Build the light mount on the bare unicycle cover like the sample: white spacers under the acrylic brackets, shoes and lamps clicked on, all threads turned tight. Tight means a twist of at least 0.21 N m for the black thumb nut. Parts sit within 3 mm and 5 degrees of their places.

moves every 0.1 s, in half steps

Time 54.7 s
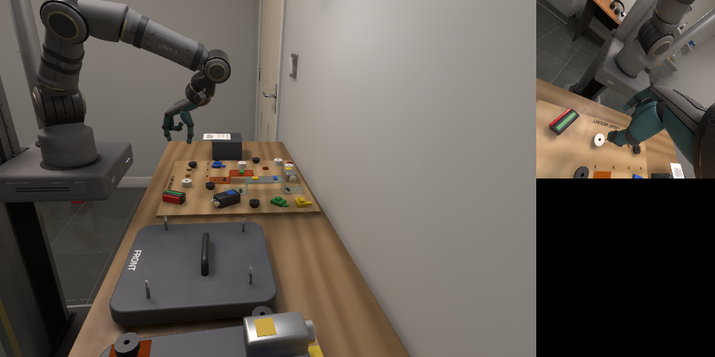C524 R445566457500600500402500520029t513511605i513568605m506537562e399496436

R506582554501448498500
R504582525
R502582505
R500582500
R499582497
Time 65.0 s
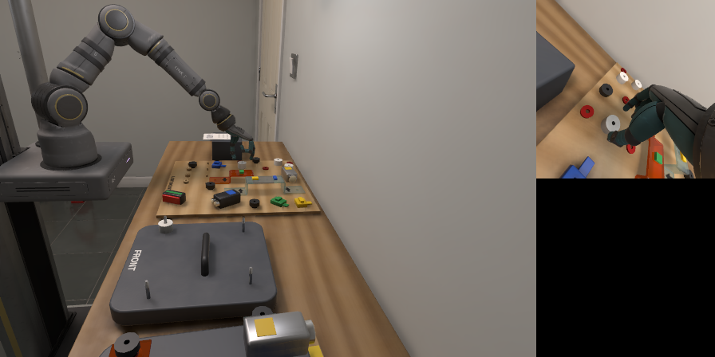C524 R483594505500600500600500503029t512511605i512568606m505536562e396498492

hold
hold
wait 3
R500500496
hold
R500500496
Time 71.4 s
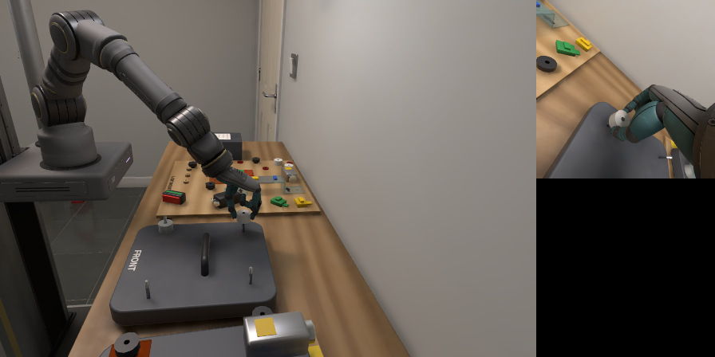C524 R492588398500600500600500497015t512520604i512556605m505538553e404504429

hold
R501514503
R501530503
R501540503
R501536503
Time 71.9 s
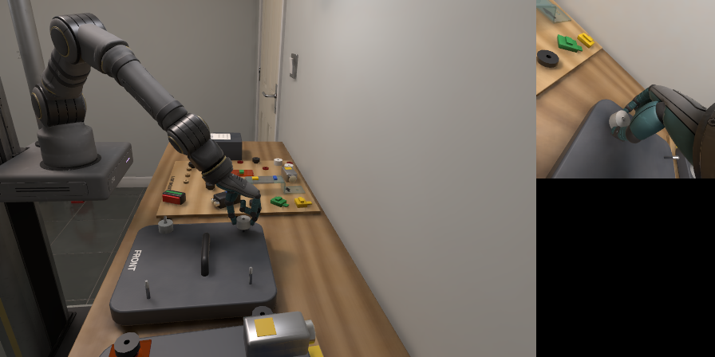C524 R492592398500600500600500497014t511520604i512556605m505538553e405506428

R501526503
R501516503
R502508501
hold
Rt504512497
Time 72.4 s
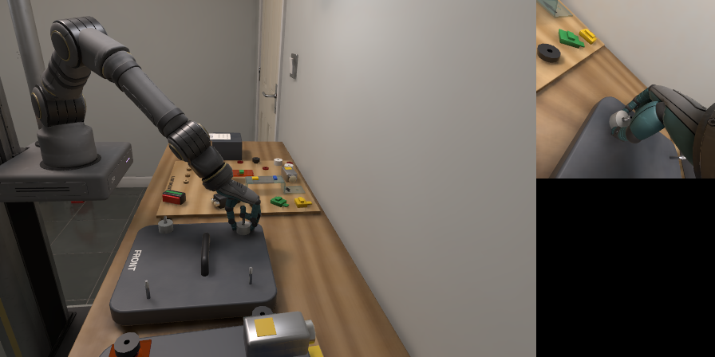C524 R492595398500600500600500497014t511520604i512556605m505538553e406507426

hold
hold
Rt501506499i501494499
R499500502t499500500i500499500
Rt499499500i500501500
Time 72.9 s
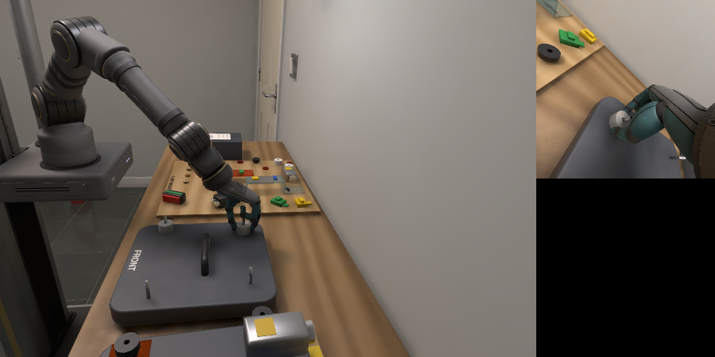C524 R492595398500600500600500497016t511519604i512557605m505538553e406507426

R499492502t500499500i500502500
R500456500t500498500i500502500
R501420503t500497500i500503500
R506412517500502500500t501492500i500509500m500499503
R514434545500504500500m500499506
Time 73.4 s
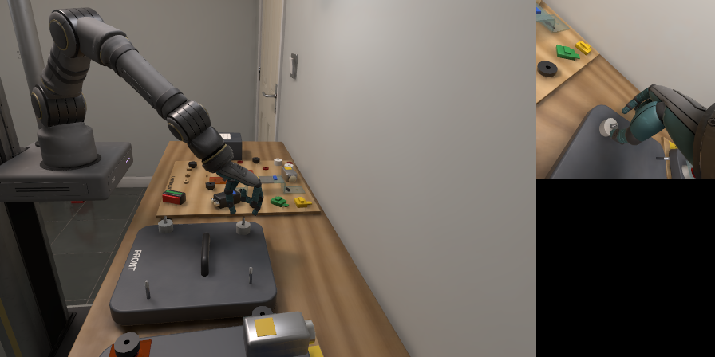C524 R492584400500600500600500496024t511514604i512564605m505537554e404503430

R526474585502508501500t501495500m500499506
R539502623500510500500t501498500m500500505
R546514652500512500500m500500504
R549514663500512500500
R550508665500512500500m500500502
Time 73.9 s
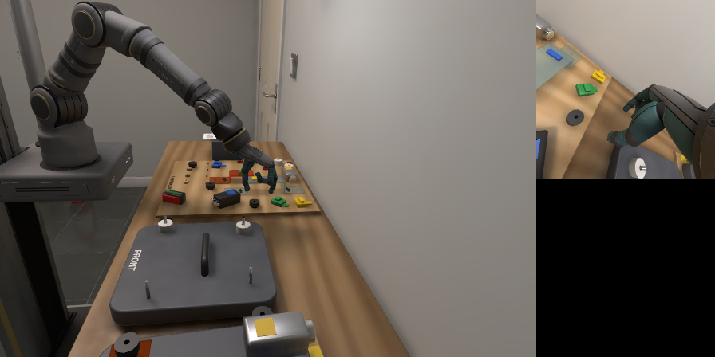C524 R500584426500600500599500489029t512510604i512568605m505536562e408499444

R550506665500512500500
R551506666500512500500
R550504668500512500500
R550504668500512500500
R549506670500514500500
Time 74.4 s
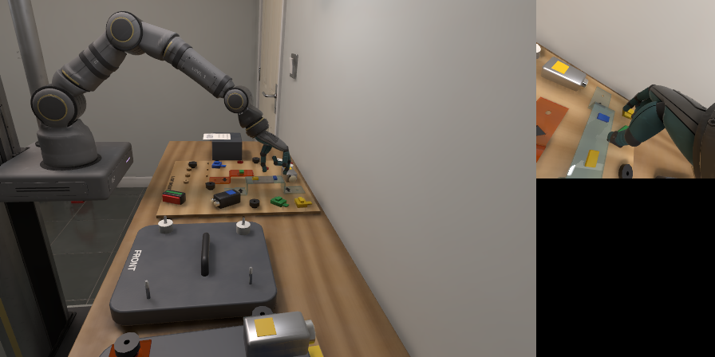C524 R510585460499600500598501480029t512510604i512568605m505536562e414503469

R550512668500514500500
R550518668501514498500
R550518665499512497500
R546520659499512497500
R539532632500510500500
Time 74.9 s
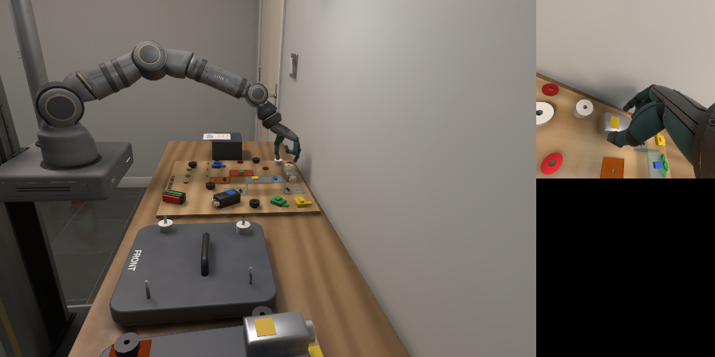C524 R521589494500600499596500471029t512510604i512568605m505536562e419519489

R529544596
R515538554
R507520524501502498500
hold
R502498501501500498500
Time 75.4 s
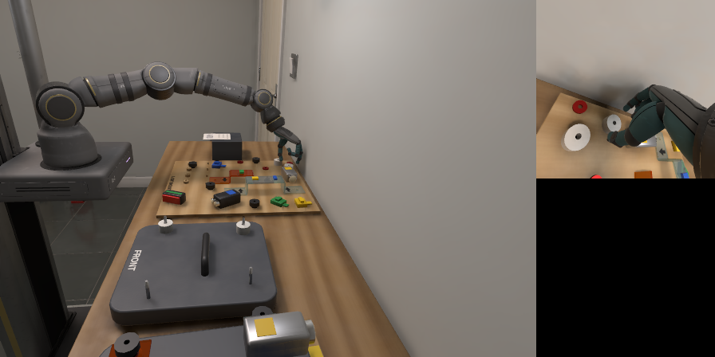C524 R523594504500600500595500468029t512510604i512568605m505536562e423533491

R501498498
hold
R499506497t500506500i500495500
R499520497
R499530497i500495500
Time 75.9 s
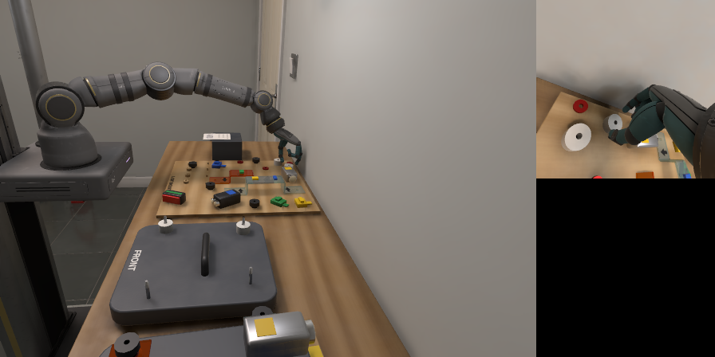C524 R523596504500600500595500469023t513515604i512564605m505536562e423534491

R499532497500498500500t500504500i500494500
R499524497t500504500i500494500
R499514497i500494500
R499506497t500504500i500494500
Rt500501500i500498500
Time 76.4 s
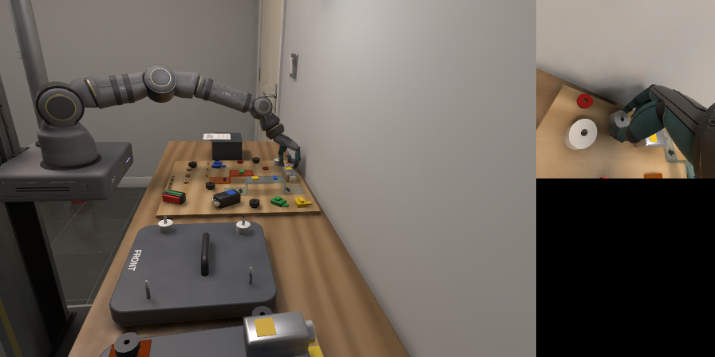C524 R523600504500600500595500470016t513518605i512557606m505536562e423535492

Rt500505499i501495498m500500499
Rt501509498i502491497m500500497
Rt501511498i502489497
Ri501490498m500500497
R501496498m500500497
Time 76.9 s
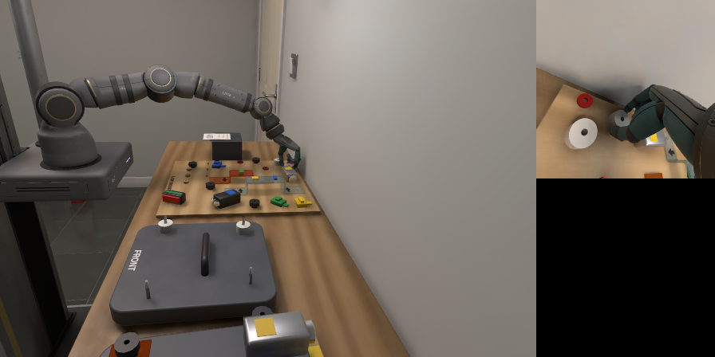C524 R523600504500600500595500470014t513519604i513556605m505536559e423535492

R500488500
R499466493m500500497
R497432485500502500500
R491418454500504500500
R485428416500508500500i502490497m500500498
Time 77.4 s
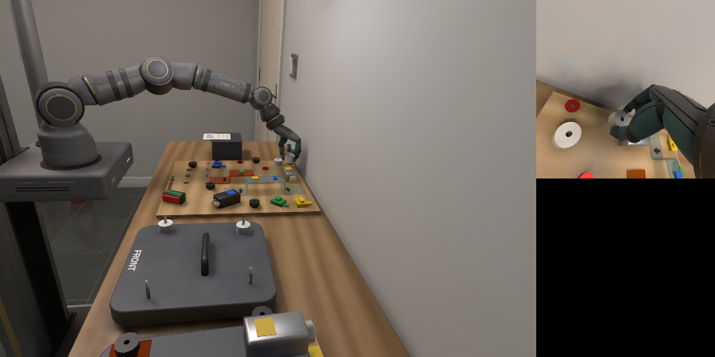C524 R523590500500600500595500468014t513519604i512556605m505536555e422530491

R476452374500510500500
R473470347500512500500
R469476334500514500500m500501499e483430456
R469478329500514500500e487442449
R469478329500514500500
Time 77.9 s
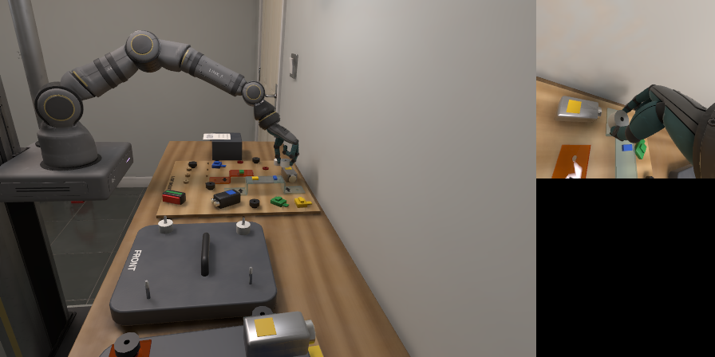C524 R517584469501600500592500460015t513519604i513556605m505537553e418513484

R469476329500514500500
R469474329499514502500
R469474329499514502500
R469476329499516502500
R469478329500516500500
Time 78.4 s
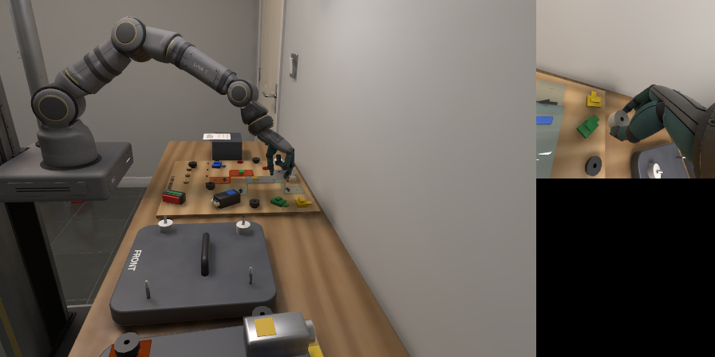C524 R511579434500600500587500451015t513519604i513556605m505537553e417506469

R469480329500514500500
R469486329500514500500
R471490330500514500500
R471496330500514500500
R471500330500514500500
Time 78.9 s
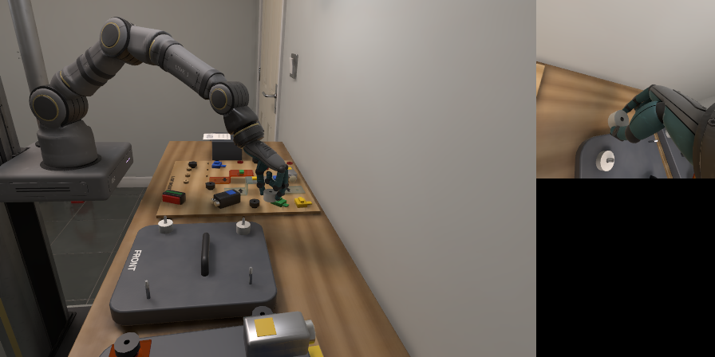C524 R505577398500600500582500442015t513519604i513556605m505537553e417507452

R469506329498514499500
R469508329498514499500
R470510332498514499500
R474510350500512500500
R479510383500510500500
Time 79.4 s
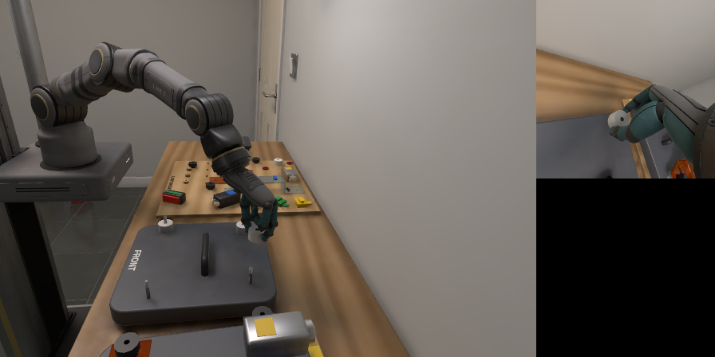C524 R499579365500600500576501435015t513519604i513556605m505537553e418520432

R486508423
R492504461498504499500
hold
R501498498
hold
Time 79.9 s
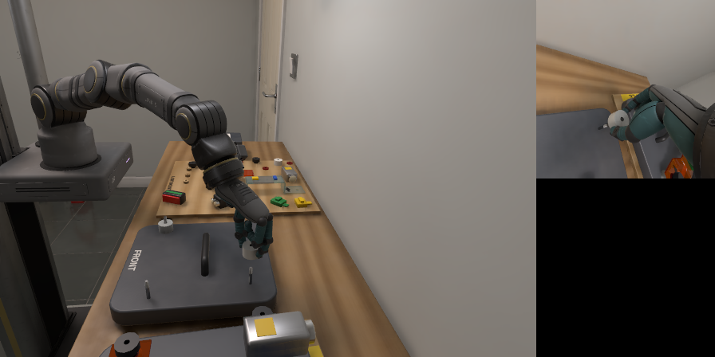C524 R497579357500600500574500433015t513519604i513556605m505537553e418528425

hold
R500516500
R499530497
R499540497t502511498i501491498m500500499
R501536498
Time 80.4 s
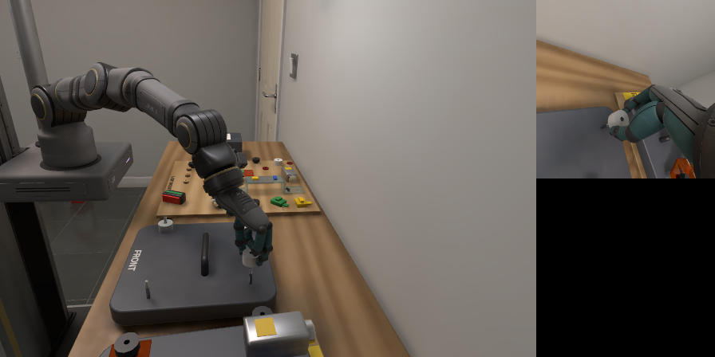C524 R497584357500600500574500433015t514519604i513556605m505537553e418529425

R500528500
R500520500
R500510500t499510497i501490497
R500508500
hold
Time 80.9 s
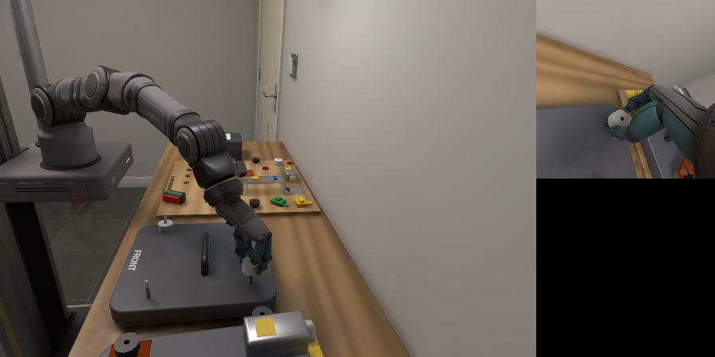C524 R497587357500600500574500433014t514520604i513556605m505537552e418531425

hold
hold
R502516501
R502530501
R500540500
R500536500
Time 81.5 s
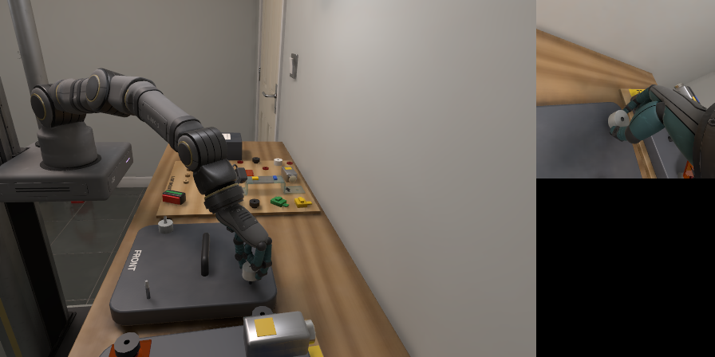C524 R498591357500600500574500433015t513519604i513556605m505537552e419532424

R500526500
R500516500
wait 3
Rt500508499i501493499
R502498501t500503500i500498500
Rt500499500i500501500
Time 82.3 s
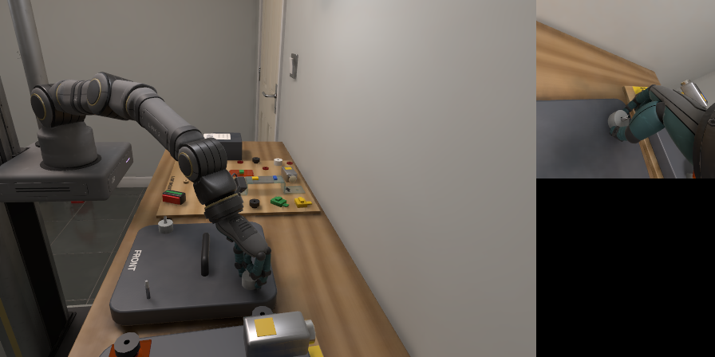C524 R498595357500600500574500433016t513518604i512556605m505537552e419534424

R502492501t500499500
R500458500t500498500i500502500
R500422504t500498500i500502500
R501414523500498500500t500495500i500507500m500500502
R504434550500496500500t500494500i500509500m500500505
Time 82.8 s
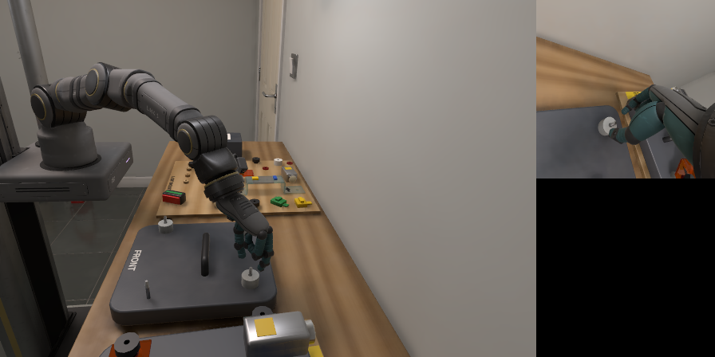C524 R498584358500600500574500433022t513514604i512561605m505537553e418529425

R509470590500494500500i500508500m500500506
R514496627500490500500m500500505
R518508652502488501500m500500505e503422598
R517506663502488501500m500499504
R517502663502488501500
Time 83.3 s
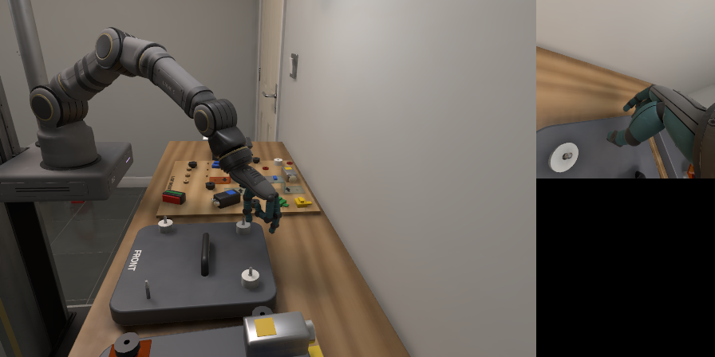C524 R501583385500600500579500439029t513511604i512568605m505537562e419512442

R517500663500488500500
R517502663499488502500
R516502665499488502500
R516502665501488503500
R518500664502488501500
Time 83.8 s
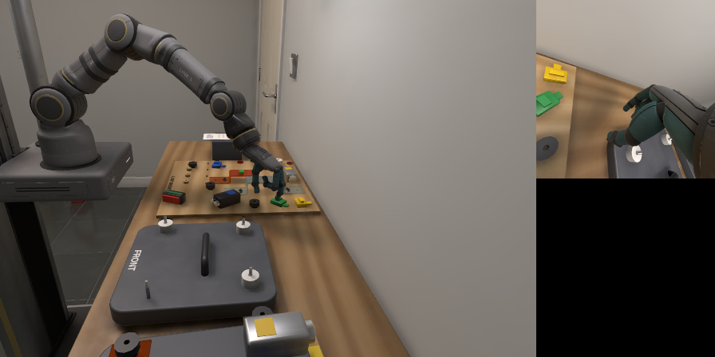C524 R504583420500600499584500446029t513510604i512568605m505536562e416505461

R518500664502488501500
R519500662500488500500
R517502663500488500500
R517506663500488500500
R517512663500488500500
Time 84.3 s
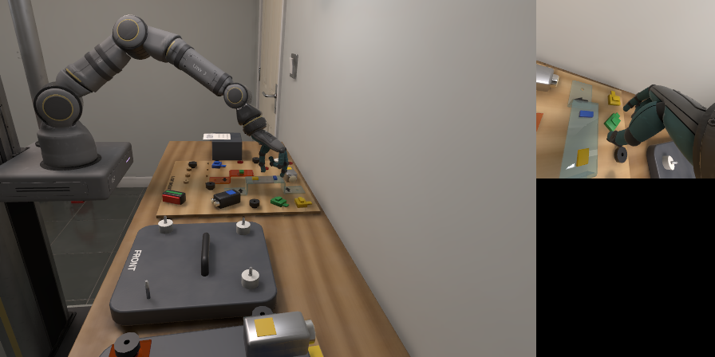C524 R508584454500600500588500453029t513510604i512568605m505536562e413505478

R517516663500486500500
R519518662500486500500
R518522661502488501500
R518524661502488501500
R518524661502488501500
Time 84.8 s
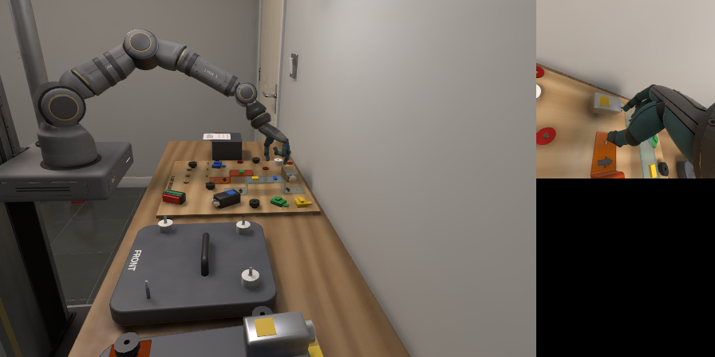C524 R511588487500600500592500461029t513510604i512568605m505536562e413513492

R518520661501488498500
R517520654501488498500
R512524626501490498500
R508530592500492500500
R504524550
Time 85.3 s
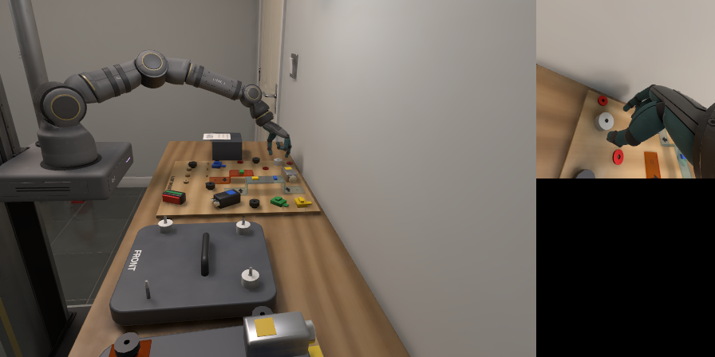C524 R514592513500600499595500468029t513510604i512568605m505536562e415526500

hold
hold
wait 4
R502498497
hold
R502498497
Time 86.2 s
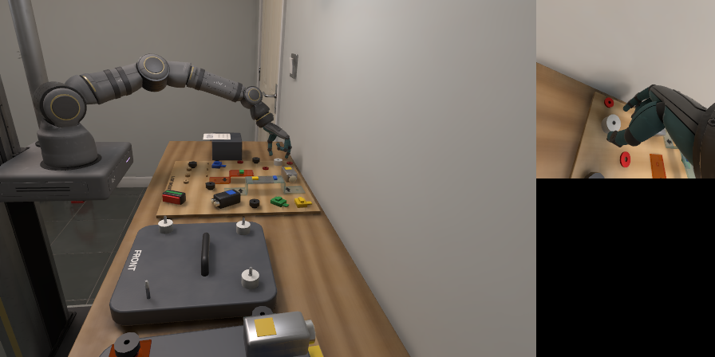C524 R515594516500600500595500469029t513510604i512568605m505536562e415529500

hold
hold
R499512497t499505500i500495500
R498526499502500501500
R498534499t499505500i500495500
R498530499t500504500i500495500
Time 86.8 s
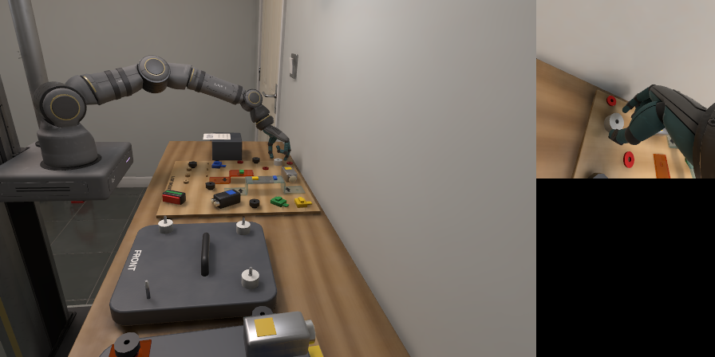C524 R514597516500600500595500469022t512515604i512563605m505536562e416530500

R499520497t500504500i500495500
R499510497t500504500i500495500
R501504498t500504500i500495500
Rt500504500i500495500
Rt500501500i500498500
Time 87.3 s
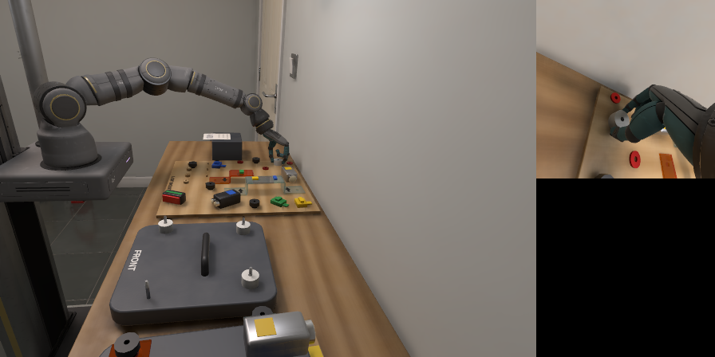C524 R514600516500600500595500469015t512519605i512558606m505536562e416532500

Rt501505499i501495499m500500499
Rt501509498i502491498m500500497
Rt501511497i502490497
R499494497t500512498i501488497m500500497
R498484495m500500497
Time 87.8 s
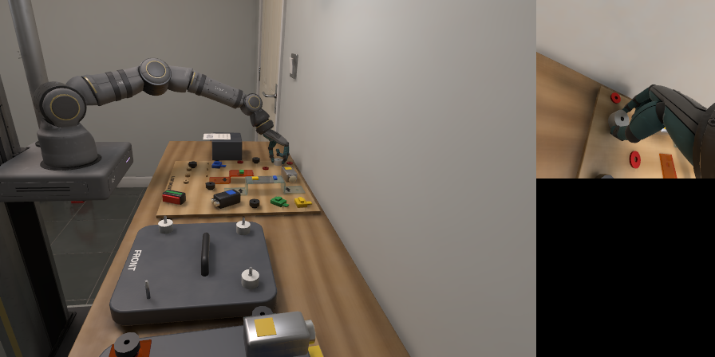C524 R514600516499600500595501468013t513520604i513556605m505536559e416532500

R493468480501502498500
R484454455501508498500m500500497
R470448414500516500500e465426501
R458448378500524500500e460416494
R450452351499528502500t501511497m500500498e459416486
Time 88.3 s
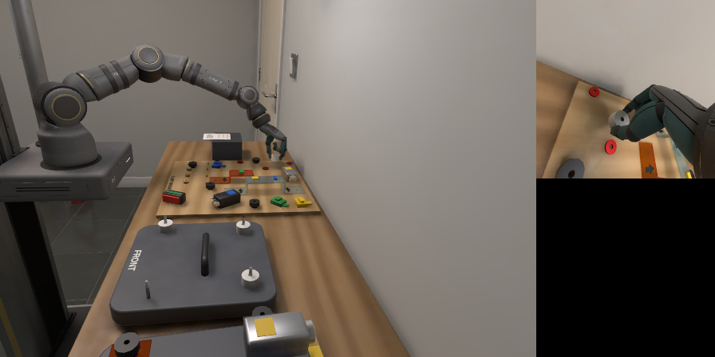C524 R511592505500600500592500462013t513520605i512556605m506536555e411521500

R447458340500530500500
R445462336499530502500
R445464336499532502500m500501499
R445464336499532502500
R445464336499532502500
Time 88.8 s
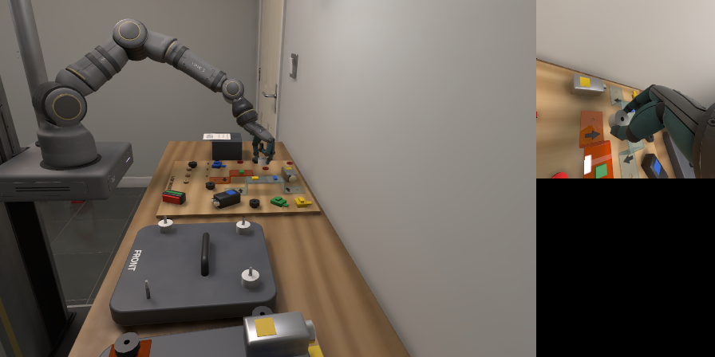C524 R501584475500600501583500445014t513520604i512556605m506537553e405506494

R447464337500530500500
R446466339500530500500
R446470339500530500500
R446474339499530502500
R447480337499530502500
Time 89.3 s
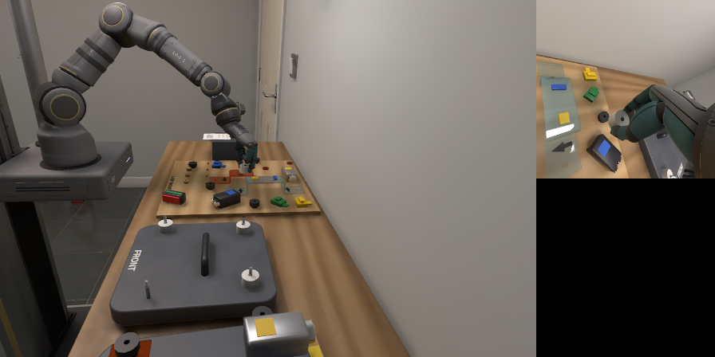C524 R488577439501600501568500427014t513520604i512556605m506537553e403497484

R447484337499532502500
R446488339499532502500
R446492339498532499500
R446496339498530499500
R446500339498530499500
